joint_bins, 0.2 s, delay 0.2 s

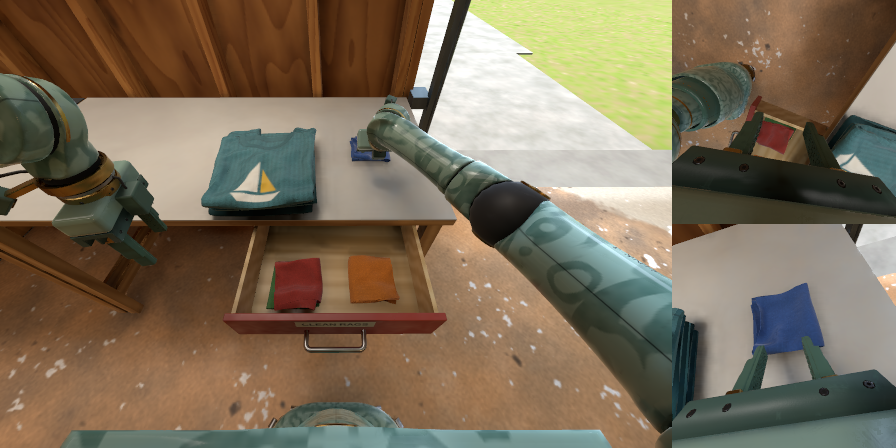R joints 80 4 -62 39 47 -61 -123, 788 -112 880, 70 0 -72, 0 -100 0, 49. L joints 105 72 -88 129 133 -115 16, 391 303 972, 0 0 -100, 98 18 0, 56. Torso joints 268. Base. Head 0 52. Camera 170 0 1296, 62 0 -78, 0 -100 0

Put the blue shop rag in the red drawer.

128 127 128 126 128 129 127 114 128 128 128 128 128 128 128 131 128 140 128 128 128 128
